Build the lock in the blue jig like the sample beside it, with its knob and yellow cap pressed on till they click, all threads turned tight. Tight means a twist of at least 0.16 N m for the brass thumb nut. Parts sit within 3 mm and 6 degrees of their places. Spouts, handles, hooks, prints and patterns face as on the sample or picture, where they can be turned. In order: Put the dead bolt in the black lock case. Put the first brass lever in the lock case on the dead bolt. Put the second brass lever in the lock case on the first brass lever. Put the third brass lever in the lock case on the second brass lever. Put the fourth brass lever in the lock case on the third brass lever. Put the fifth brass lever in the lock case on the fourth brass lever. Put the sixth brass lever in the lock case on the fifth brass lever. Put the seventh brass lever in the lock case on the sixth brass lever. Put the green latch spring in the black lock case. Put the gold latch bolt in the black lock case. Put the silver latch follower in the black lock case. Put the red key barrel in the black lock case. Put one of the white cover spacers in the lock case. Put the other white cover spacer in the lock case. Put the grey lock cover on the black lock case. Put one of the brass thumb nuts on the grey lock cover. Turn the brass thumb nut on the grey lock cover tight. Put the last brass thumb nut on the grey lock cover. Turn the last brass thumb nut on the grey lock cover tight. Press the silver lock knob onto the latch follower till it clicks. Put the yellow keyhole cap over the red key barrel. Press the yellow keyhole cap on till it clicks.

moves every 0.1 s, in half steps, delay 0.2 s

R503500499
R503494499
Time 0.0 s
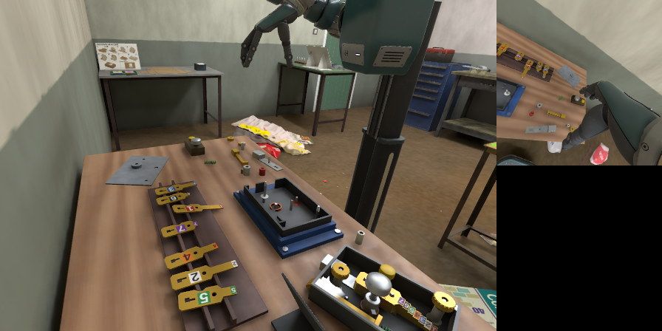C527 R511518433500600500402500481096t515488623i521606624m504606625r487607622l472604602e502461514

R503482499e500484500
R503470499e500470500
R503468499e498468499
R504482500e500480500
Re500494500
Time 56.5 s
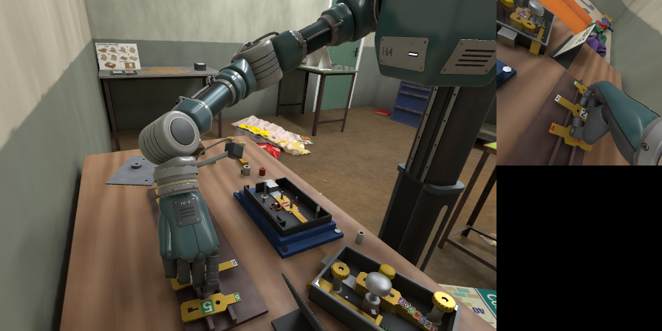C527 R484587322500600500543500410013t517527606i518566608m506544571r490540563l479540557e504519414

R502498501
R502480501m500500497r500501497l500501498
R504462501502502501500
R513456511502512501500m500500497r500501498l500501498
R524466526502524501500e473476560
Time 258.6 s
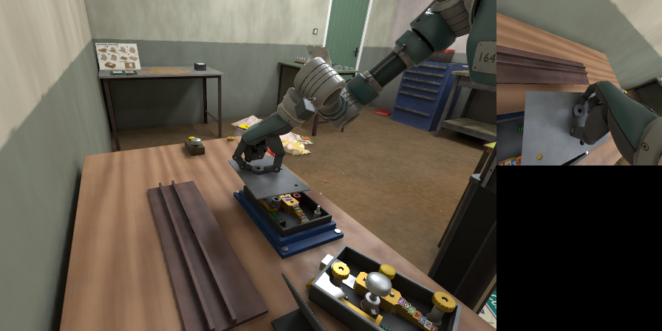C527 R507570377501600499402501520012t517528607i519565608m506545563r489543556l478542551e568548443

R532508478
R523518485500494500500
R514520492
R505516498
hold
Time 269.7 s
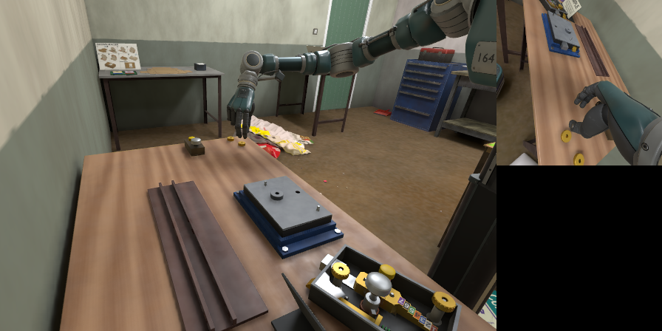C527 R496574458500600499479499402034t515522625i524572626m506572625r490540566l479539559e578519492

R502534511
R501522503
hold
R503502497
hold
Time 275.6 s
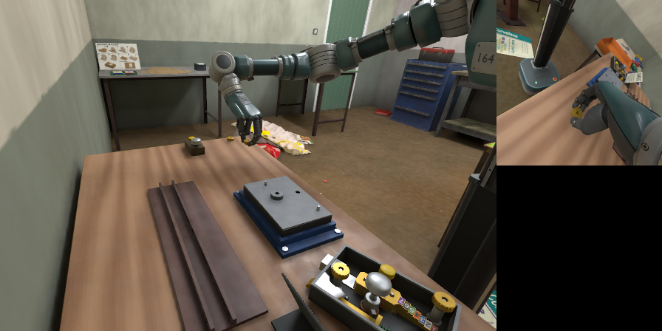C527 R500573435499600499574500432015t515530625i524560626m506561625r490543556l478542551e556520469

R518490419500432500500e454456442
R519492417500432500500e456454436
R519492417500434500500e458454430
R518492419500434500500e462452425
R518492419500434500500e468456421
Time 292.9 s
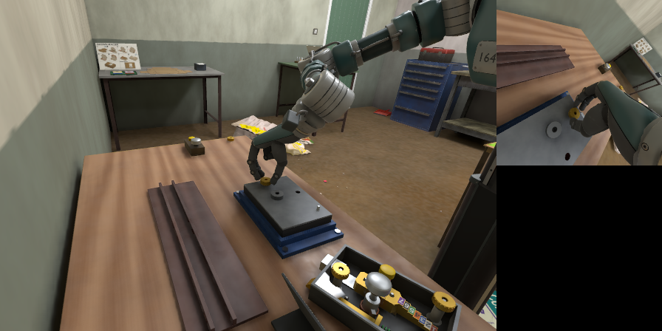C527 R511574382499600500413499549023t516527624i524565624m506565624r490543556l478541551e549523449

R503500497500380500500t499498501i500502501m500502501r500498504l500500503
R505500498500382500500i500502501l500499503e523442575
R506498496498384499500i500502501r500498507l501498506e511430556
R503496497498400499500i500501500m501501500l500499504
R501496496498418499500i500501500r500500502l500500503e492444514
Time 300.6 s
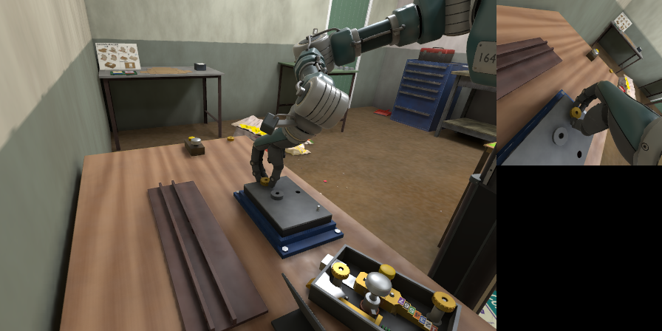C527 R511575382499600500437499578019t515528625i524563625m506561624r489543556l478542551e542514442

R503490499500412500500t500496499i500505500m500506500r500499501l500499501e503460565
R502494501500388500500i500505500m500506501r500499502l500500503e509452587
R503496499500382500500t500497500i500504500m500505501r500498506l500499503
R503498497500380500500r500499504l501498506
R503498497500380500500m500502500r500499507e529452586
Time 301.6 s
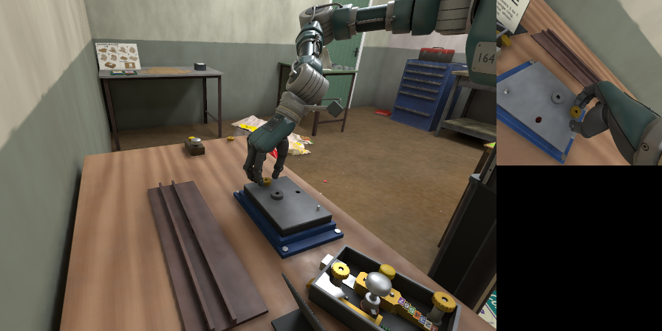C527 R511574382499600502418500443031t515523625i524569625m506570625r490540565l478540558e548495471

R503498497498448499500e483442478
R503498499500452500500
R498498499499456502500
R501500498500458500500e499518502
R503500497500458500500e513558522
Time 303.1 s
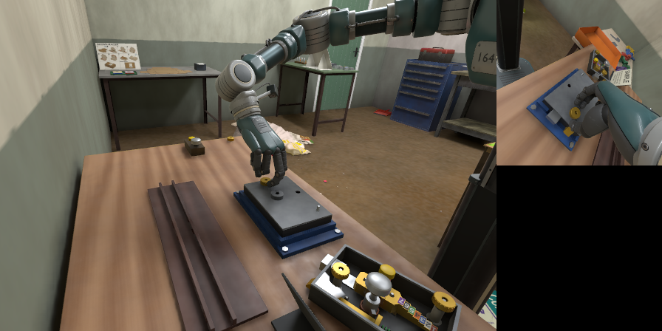C527 R511574381499600499573500431032t515523625i524569625m506570625r490541566l479539559e542499456

R502498501502380501500e483490393
R501498503503380503500
R499500502503380503500e495482423
R502504501503382503500
R502506501504392501500
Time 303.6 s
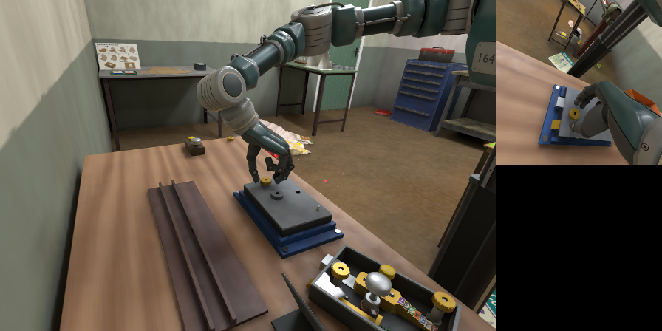C527 R511574381500600499599500517032t515523625i524569625m506570625r490541566l479539559e537499431

R502504501504430501500e499484474
hold
hold
R502500501500500500500
R503500499
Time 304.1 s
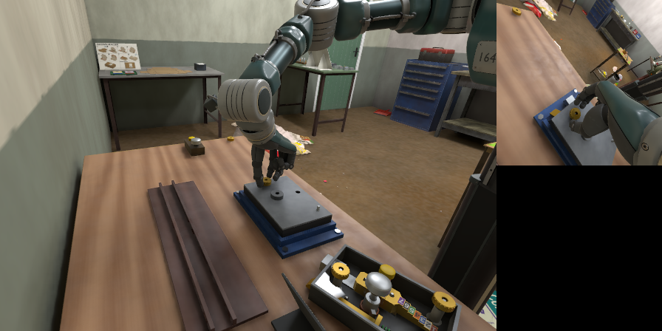C527 R511575382500600500563500578032t515523625i524569625m506570625r490541566l479539559e536495423

Rt500501500
R503502497t500506500i500496500m500495500
R503504499499498502500
Rt500505500i500496500
Rt500502500i500495500m500495500
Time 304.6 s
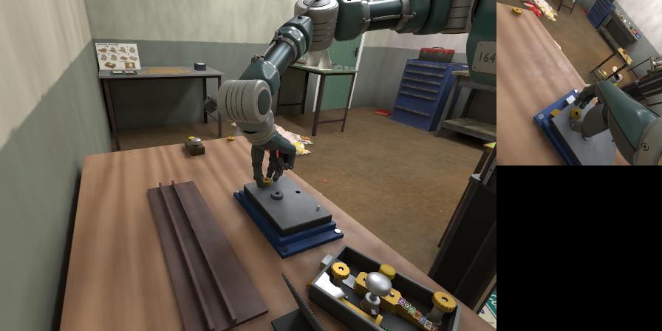C527 R511575382500600500563500578027t515526625i524568625m506568625r490541566l479539559e536495423

Rt500505499i500499500m500499500
Rt501514496i499495498m500496498r500500497l500500498
R503500499500528500500t502524492i499492497m500492496
R503500499500572500500t503527489i498489496m500490495l501500497
R504498501500606500500r500500497
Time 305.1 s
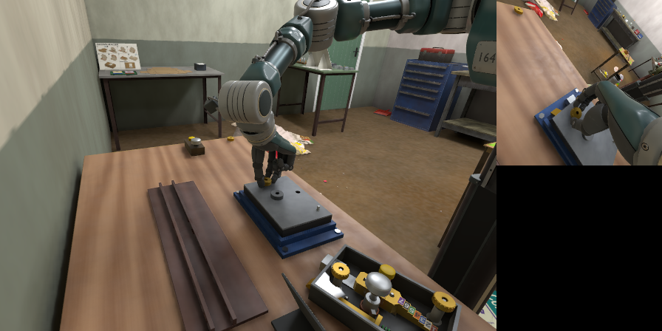C527 R511576381499600499563501578018t515530624i523563625m506563624r490541565l479539558e536495423

R504498501500620500500t504526490i498487496m500490496l501501498e502522546
R504498501500622500500r500500497l501500498
R504498501498622499500r500500497l500500498e508510585
R504498501498620499500t504525491i498488496l500500498
R504498501498620499500t504523492i498490497m499492497r500501497l500500498
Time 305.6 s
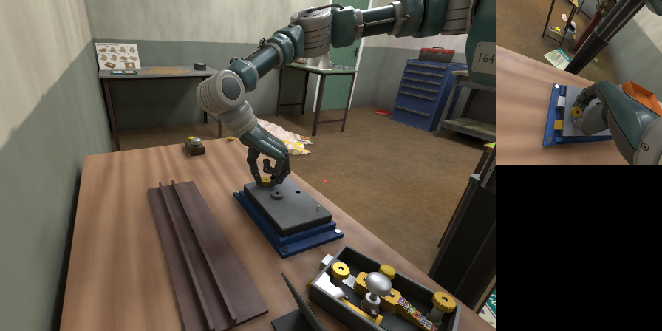C527 R511576381499600500600501498015t514531624i524562625m506561624r490540561l479540555e537500432

R502498501500620500500t505520493i498491497m499493497l500501498e530500610
R503498499499622502500t505518494i498492497r500501498l500501498
R503498499499616502500t505516495m500494498r500501498e534480595
R503498499497608501500t503515495l500501499e529470575
R502498501497596501500t503517495r500501499e519452552
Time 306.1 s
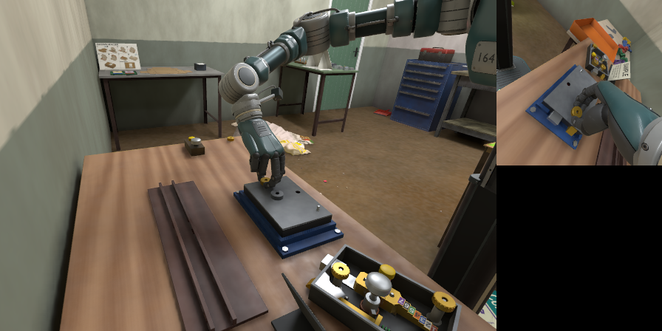C527 R511576382499600501550502413016t515532624i523563625m505562624r490541557l478541552e543500458

R503498499497576501500t503519494i499489497m500493497r500501499
R503498499498560499500t503521492i499487496m500491496
R503498499500550500500t503522492e493452495
R503498499500548500500t503521492i498488496e494454493
R504498500500546500500t502519493m500492497
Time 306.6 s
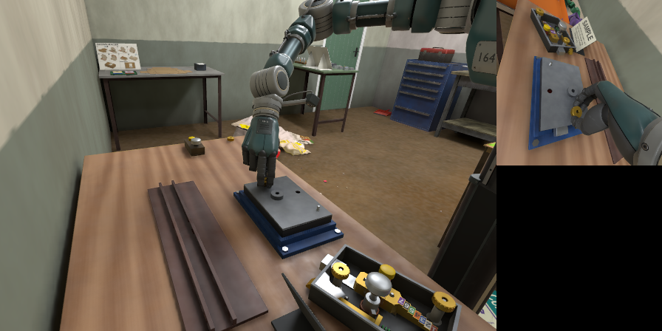C527 R511576382499600500483500401015t515532624i524563625m505562624r490542556l478542551e547490469

R505500498500550500500
R503500497500554500500t502518494i498489497m500493497e525568535
R503498497499558502500e534602539
R502498501499560502500t503518494i498491497e531596525
R503500499502576501500t503516495m500493498e521586502
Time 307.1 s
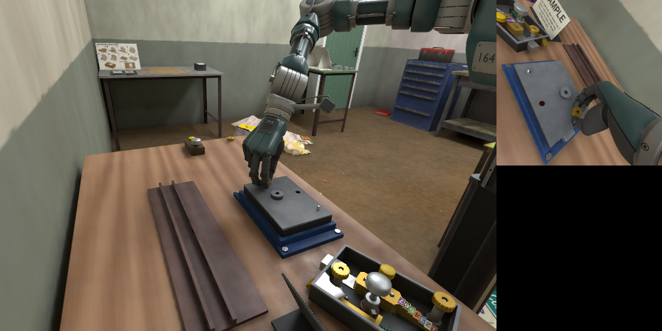C527 R511576382500600500444500417015t515532624i524563625m506562624r490542556l478542551e547488471

R501500498500596500500t502515495i498491497m500494498
R500498500499580502500t502514496
R500498500499540502500
Rm500495498
Rt501515495
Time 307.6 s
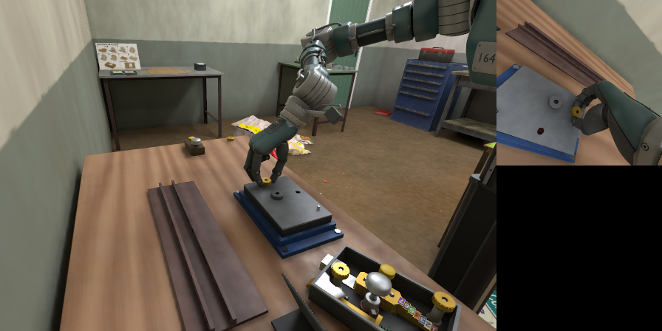C527 R511576382499600500406499466016t515531624i524563625m506562624r490542556l478542551e552509471

Rt501514496i498492498
R503500499502516501500m500496499
R503500499502558501500
R503500499500596500500e480540430
R500500500500616500500t500512496m501497498
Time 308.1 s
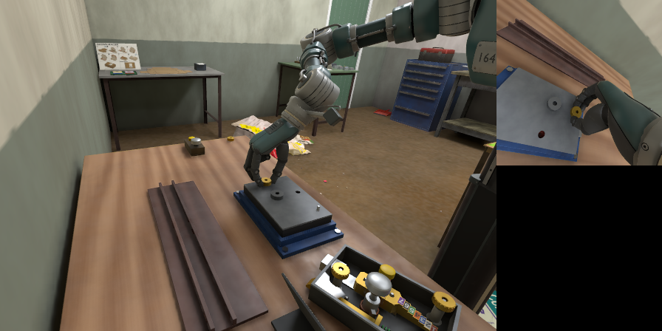C527 R511576382499600500403499475016t516531624i524564625m506561624r490542556l478542551e551510469

R500500500500620500500i499493497
R502500501502620501500t500512497i499494498m500498499e489548399
R504500501502602501500t501514496
R504498501502560501500t503519494i498492498m500495498
Ri498491497
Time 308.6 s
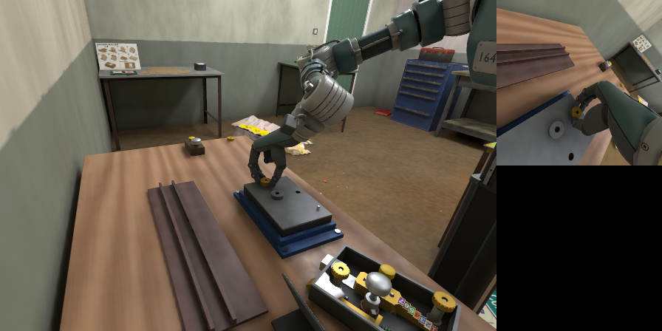C527 R511576381499600500425500567017t514530624i524563625m506561624r490542556l478542551e548522449

Rt503519494i498490497m500493498
hold
Rt502516495i499492497m500495498
Rt501507498i500497499m500498499
R502500501501498498500t499500500i500501500m500501500
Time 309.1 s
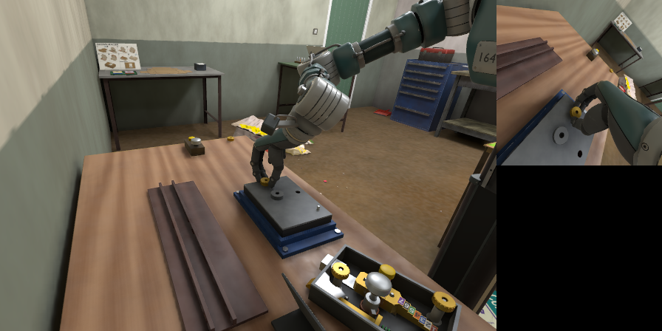C527 R511576382499600500438499578016t515531624i523563625m506561624r490542556l478542551e548525442

R502496501t500499500m500502500e495490502
R502492501500494500500t500499500i500502500m500503500e490480505
R501490498500462500500t500499500i500503500m500503500e486460531
R501492498500418500500t500496499i500505500m500505500r500500501e492448565
R502494501500390500500t500495499m500505500r500498503l500500503e505452592
R504496501500382500500m500505501r500498506l500499504
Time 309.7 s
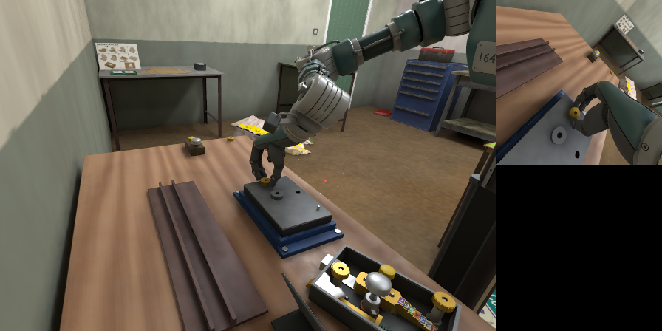C527 R511575382499600500431499572022t515528625i524565625m506564624r490542556l478542551e546521444

R503498497500380500500r500499504l501498506
R502498494500380500500t500500501r500500503
R503498497500382500500i500501500r500500502l500500502e526448577
R503498497498384499500l500500502
R503498497498398499500r500500502
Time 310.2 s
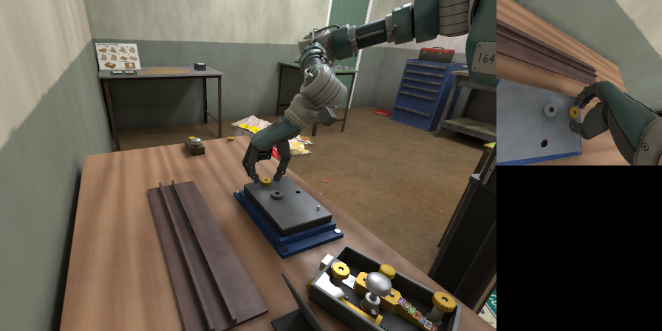C527 R511574382499600501401500483031t515523624i523569625m506569625r490541561l479540557e550510467

R501498496498416499500r500500502l501499502
R501498496498428499500r500500502e489452500
R501496498497434501500r500500502
R500496500497438501500
R501498498500440500500
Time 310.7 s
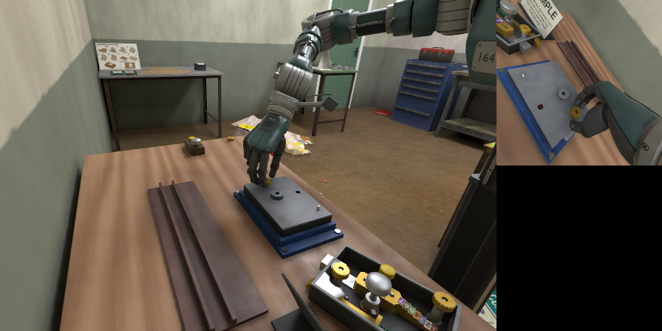C527 R511574382500600501446501416031t515523625i523570625m506570625r490540564l479539559e551497475

R501500496500440500500e488506480
R504500495500434500500
R503498497500420500500
R505498498500406500500
R505498498500394500500e470528428
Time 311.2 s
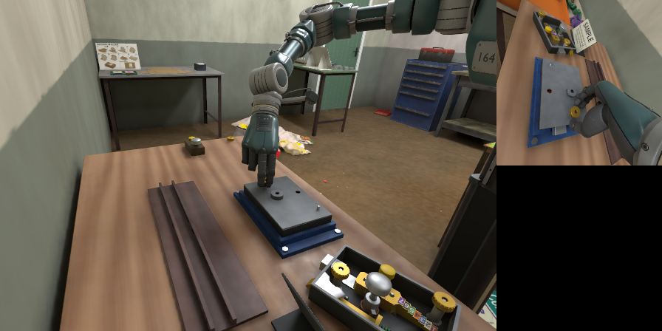C527 R510574382499600501496501400031t515523625i523570625m506570625r490541566l479539559e548495471

R503500497500388500500
R504498495500382500500e462508393
R505500498501380498500
R503498499502380501500e474494385
R502500501502382501500
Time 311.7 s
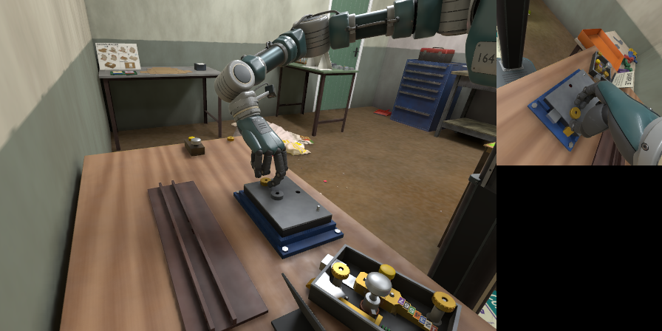C527 R511574382499600499576500435031t515523625i523570625m506570625r490541566l479539559e541502453

R502498501503382503500
R504502501504380501500e493486418
R502502501503380503500
R500506500504384501500e498478450
R502506501502418501500
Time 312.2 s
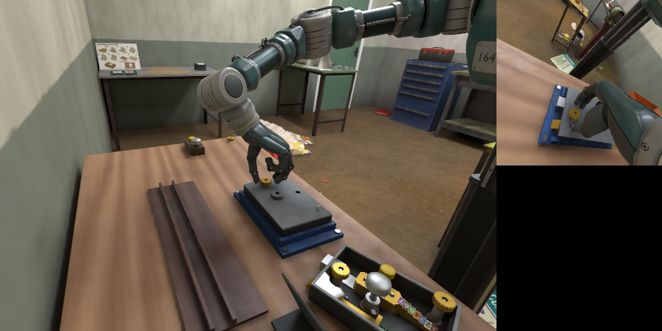C527 R511574381500600499595500531031t515523625i523570625m506570625r490541566l479539559e537500429

R502502501502462501500
hold
hold
hold
R501500496500498500500t500506500i500497501m500495500
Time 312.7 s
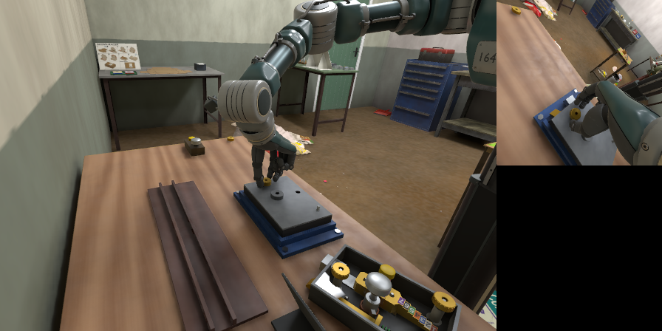C527 R511575382500600500563500578031t515523625i523570625m506570625r490541566l479539559e536497424

R501502496i500492501
R503504499500498500500t500506500i500496500m500495500
Rt500501500i500494500m500495500
Rt501507498i500497499m500498499
R503498499499506502500t502517495i499493498m500494497r500500498l500500498
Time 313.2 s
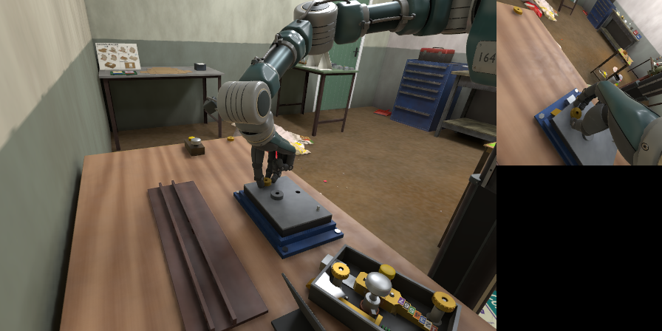C527 R511576382500600500562500578022t515528625i523564626m506565625r490541566l479539559e536497423

R503498499499544502500t503526490i498490496m499490495r500500497
R504498500500588500500t503527490i498489496m499489495l501500497e502520516
R504498500500614500500t502527490i498487496m499487495r500500497
R504498500500618500500r500500497l501501497
R504498500500618500500m500488495e507514571
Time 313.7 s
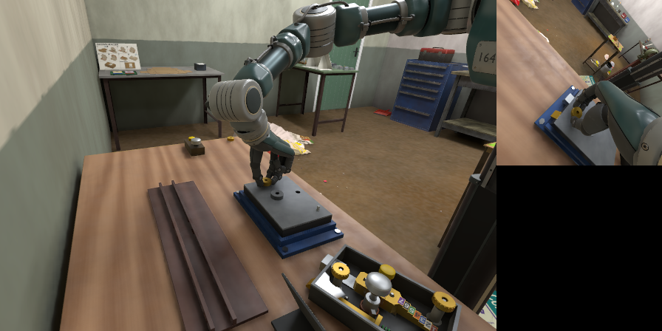C527 R511576381499600500582501558016t515531624i523562625m506562624r490540563l479539557e537499425

R503498499498618499500t503525490m500489495r500500497l500500498
R503498499499620502500t503523492i499491496m500490496l500500498
R503498499499620502500t503520493i499492497m500491496r499501497l500500498e528506611
R503498499497620501500t503518494m500492497l500501498
R502498501497618501500i498493498e535488604
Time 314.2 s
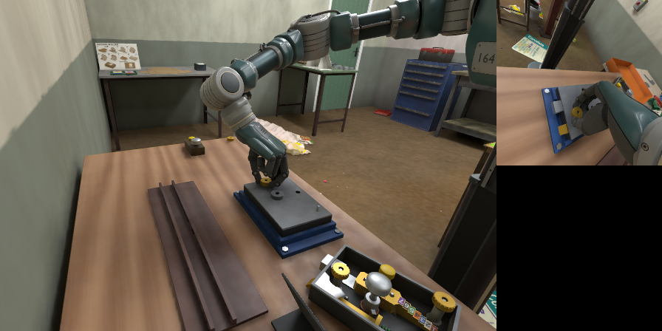C527 R511576382499600501592501461015t514531624i523561625m506562625r491540559l479540554e539503444

R502498501497614501500r500501499l500501499
R500498500499610502500i498492497r500501499l500501499e527462570
R501498498499594502500t503518494i499490497m500490496
R501498498499572502500t503519493i498489496m500489495r500501499e504448523
R502498501499560502500t503521493i498488496r500501499
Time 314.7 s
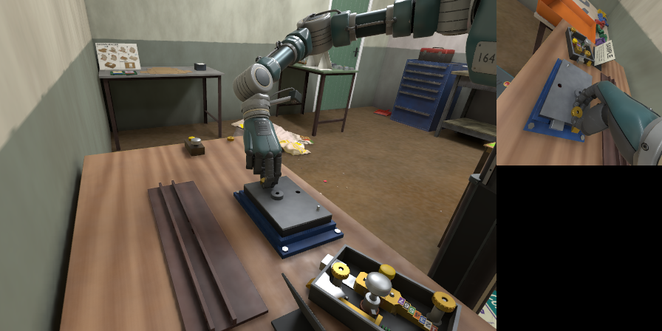C527 R511576382499600501517501401016t514532624i523562625m506563625r490542557l478541552e547499468

R502498501500556500500m499489495e503474510
R504498500500556500500e512512518
R504498500500558500500e519540522
R503500499499560502500
R503498499499564502500t502520493
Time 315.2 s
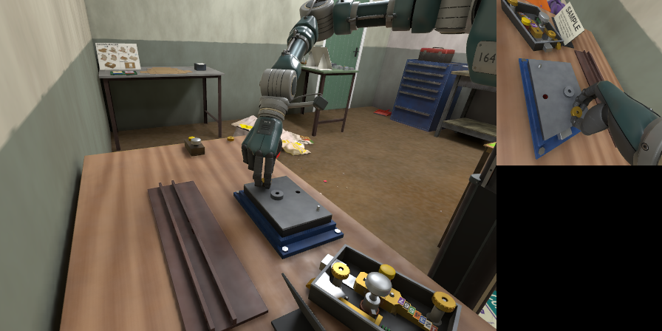C527 R511576382499600501463501407015t515532624i524562625m506563625r490543556l478542551e548491472

R503500499502576501500m500490496
R502500501500592500500
R502498501499606502500e491556456
R500498500499614502500t502519493i498489496
R500498500502618501500
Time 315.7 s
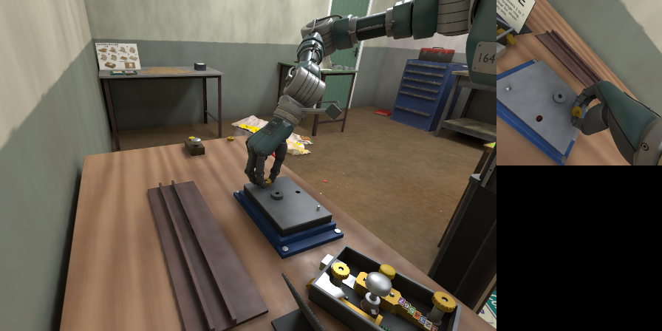C527 R511576382500600500416500446015t515532624i524562625m506563625r490543556l478542551e552504473

R500498500502620501500m500491496e476550405
R502498501502594501500
R504498501502550501500
Rt502522492i498489496m500491496
hold
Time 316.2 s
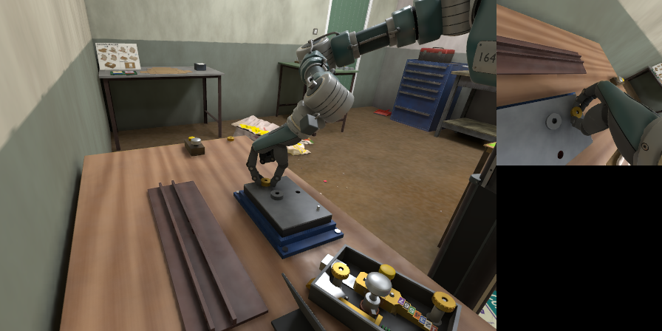C527 R511576381499600500407499538015t515531624i524561625m506562624r490543556l478542551e547517454

hold
Rt501511497i499494498m500495498
Rt500499500i499500500m499500500
R502494501i500501500m500501500
R502490501500490500500t500499500i500502500m500502500
R502490501500452500500t499499500i500502500m500502500
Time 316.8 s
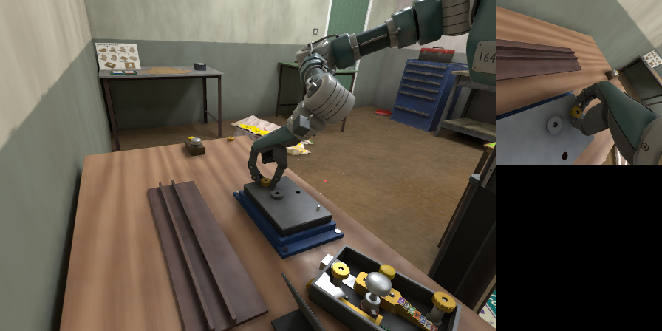C527 R511576382499600500410499544018t516529624i524562625m506562625r490543556l478542551e547518453

R502490501500412500500t500498500i500502500m500503500e512456575
R502494501502388501500t499495499i500505500m500505500r500500503l500499501e519444591
R503496499500382500500r500499504l501498505
R503500497501382498500t500497500i499504500m500504500r500498507l500499504
R506500496501386498500l500499503e511436549
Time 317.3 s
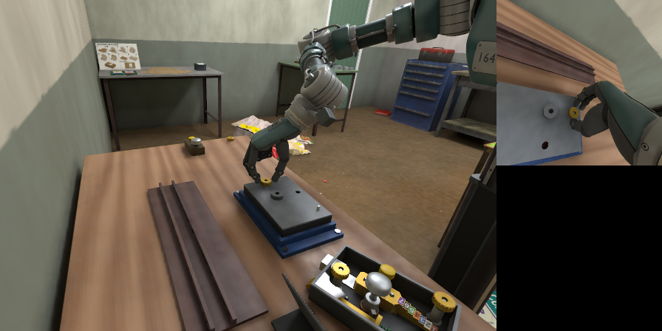C527 R510574382499600501401499487026t515525624i524567625m506567625r490542557l478541552e549511464

R503498497498402499500m500501501r500500504l500500502e498428527
R501496498497422501500r500500502
R501498498498436499500r500500502l500500502
R503498499498440499500
R501498498498442499500r500500502l500500502
